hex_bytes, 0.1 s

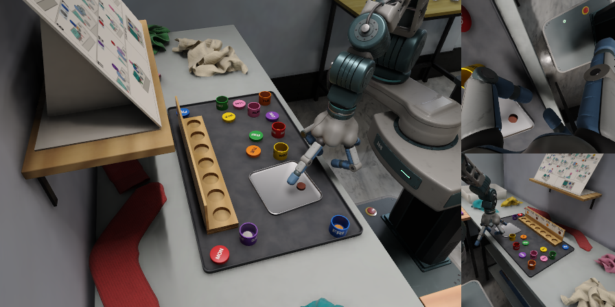R 236 624 618, -4 100 -3, 61 0 -79, 31, tips 0 -25 127, 124 0 139, 0 25 127, -124 0 138. Base. Camera 650, -1 69 73, 100 1 0

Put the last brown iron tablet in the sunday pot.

71B82E7FC8068058D4CDD800800800800800800800800800800800800800800800
